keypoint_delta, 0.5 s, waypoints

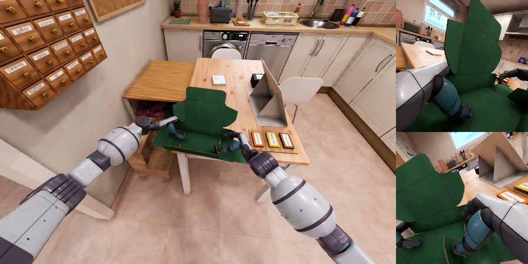R 140 622 486, -73 55 39, 47 0 88, 80, tips 21 8 153, 30 109 155, 6 108 155. L -68 658 596, 76 60 -25, -48 26 -84, 66, tips 28 -15 153, 30 -103 155, 5 -101 154. Base. Head 4 48. Camera 1425, 0 74 67, 100 0 0

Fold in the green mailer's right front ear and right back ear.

R581512516498500479489500494t502499500i500501500m500500500 L501506498498502498502498505t493503500i500503500m500500500 B500500500 E500500
